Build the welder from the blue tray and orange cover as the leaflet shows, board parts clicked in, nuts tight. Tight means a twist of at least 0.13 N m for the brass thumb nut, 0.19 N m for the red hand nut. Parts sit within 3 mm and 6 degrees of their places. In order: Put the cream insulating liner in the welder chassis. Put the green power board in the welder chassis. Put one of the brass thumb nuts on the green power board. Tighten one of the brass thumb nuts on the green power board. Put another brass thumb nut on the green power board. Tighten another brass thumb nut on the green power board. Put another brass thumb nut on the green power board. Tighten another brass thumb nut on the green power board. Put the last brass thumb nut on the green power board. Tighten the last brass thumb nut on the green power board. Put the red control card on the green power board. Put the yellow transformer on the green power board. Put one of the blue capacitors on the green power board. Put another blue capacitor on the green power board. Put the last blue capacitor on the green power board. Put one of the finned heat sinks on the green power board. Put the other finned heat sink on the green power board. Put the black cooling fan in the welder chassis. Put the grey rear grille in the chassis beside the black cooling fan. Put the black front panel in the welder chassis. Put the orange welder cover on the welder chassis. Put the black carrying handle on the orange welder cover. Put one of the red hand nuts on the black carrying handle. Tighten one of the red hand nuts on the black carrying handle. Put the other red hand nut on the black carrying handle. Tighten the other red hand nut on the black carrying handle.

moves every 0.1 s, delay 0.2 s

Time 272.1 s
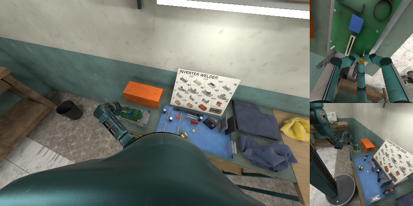C558 R428683337491599512461507408014t500485652i513507651m486508652e474640270

R501500500501479500500
hold
R500500500500499501500
hold
hold
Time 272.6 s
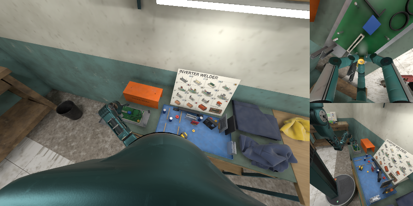C558 R428683337488599509491508401017t500484652i514508652m484509652e478642268

R500500500500501500500t500500501i500500501m502499500
R500500500500505500500t500503499i497498499m505497498
R500500500500519500500t500507497i492495496m510494495
R500500499500530500500
R499500500500521499500t500503498i495497497m506496496
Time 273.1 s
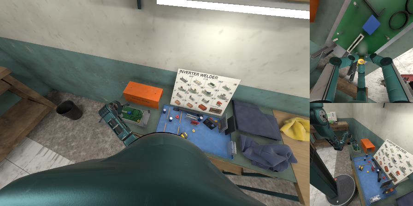C558 R428683337487599509489508401017t500484652i514508652m485509653e478642268

R500499500500504499500t500499500i501500500m501499499
R500499500500483500500t500496501i504502501m498501501
R501499501500470500500t500499500i501500500m501500500
R501500501500478500500t500504499i495497498m505497498
R501500500500496501500t500508497i490494496m510494495
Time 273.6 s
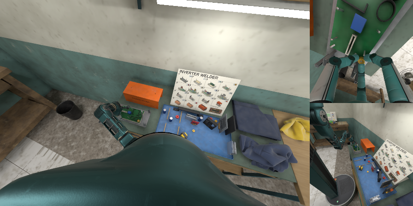C558 R428683337490599511471508405017t500483652i514508652m485508652e476641269

R500501499500517500500t500510496i488493494m513492493
R499500499500531500500t500505498i493496497m508495496
R499500500500522500500t500501499i499499499m502499499
R500500500500504500500t500499500i501501500m499501500
R501500500500482500500t500498500i502501500m498501500
